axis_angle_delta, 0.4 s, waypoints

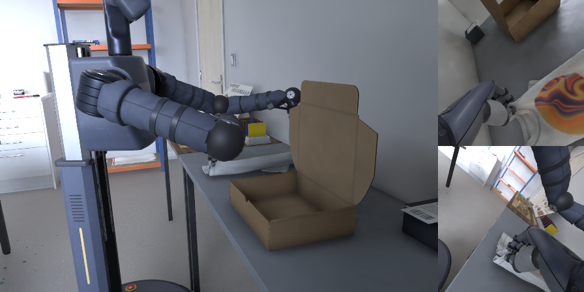R 306 141 62, -8 21 -97, -33 92 23, 0, tips 16 43 123, 22 56 125, 5 55 125, -12 50 122, -28 52 109. L 620 264 60, -7 21 -98, -33 92 22, 0, tips 17 -47 121, 21 -60 125, 4 -55 125, -12 -52 122, -28 -54 109. Base. Camera 419 -1044 433, -7 96 -25, 100 7 -4

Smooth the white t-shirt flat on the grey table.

right position: 0.6 -1.5 -1.4; rotation: 0.93 0.36 0.00 2.4; thumb: 0.5 3.8 -2.4; index: -0.2 -2.4 -1.2; middle: 0.0 -1.3 -0.6; ring: 0.0 0.0 0.0; little: 0.0 0.0 0.0
left position: 0.7 -1.5 -1.2; rotation: 0.97 0.26 -0.01 2.6; thumb: 0.5 -3.3 -2.2; index: -0.1 2.4 -1.1; middle: 0.0 0.9 -0.5; ring: 0.0 0.0 0.0; little: 0.0 0.0 0.0
base: 0.0 0.0 0.0
